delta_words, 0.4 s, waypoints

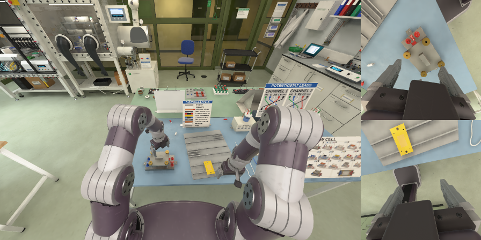R 258 677 267, 0 100 1, 100 0 1, 94. L -124 677 430, 0 100 0, -71 0 -71, 94. Base. Camera 862, 0 69 72, 100 0 0

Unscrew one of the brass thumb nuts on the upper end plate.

R right 0 tipaway 0 L right 12 down 14 away 18 cw 31 B500500500
